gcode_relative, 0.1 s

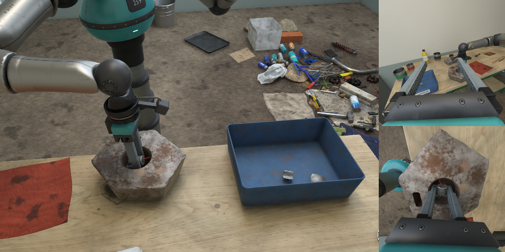R 361 -291 903, 6 3 -100, 58 -81 1, 26. L 345 57 1200, 43 -90 -7, -90 -43 0, 80. Camera 775 -570 1436, -50 56 -66, 76 65 -3

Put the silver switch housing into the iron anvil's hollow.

T1 G91 G1 X0.2 Y0.0 Z-0.4 A0.0 B0.0 C0.0 S17.3
